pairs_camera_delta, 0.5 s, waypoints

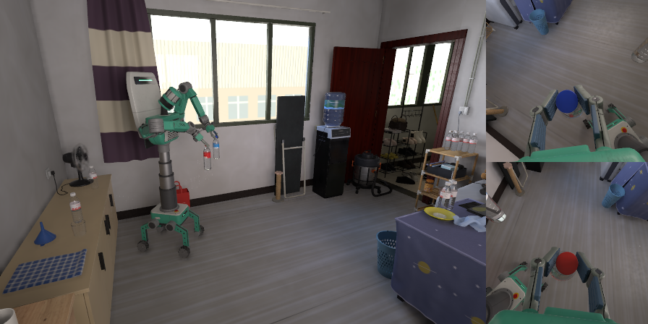R -298 -139 2221, 62 65 44, 35 28 -90, 27. L -256 -234 2528, 56 82 -12, -54 25 -80, 27. Base. Camera 1621, -1 -96 -29

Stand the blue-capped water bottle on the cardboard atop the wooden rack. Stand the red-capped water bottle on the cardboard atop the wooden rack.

R: position x=+0 y=-1 z=+0 rotation rx=+0.3 ry=-0.1 rz=-0.7 grip=-10 | L: position x=+0 y=-1 z=+0 rotation rx=-0.2 ry=+0.3 rz=-0.5 grip=-9 | base forward=+93 left=-1 turn_left=+1.5
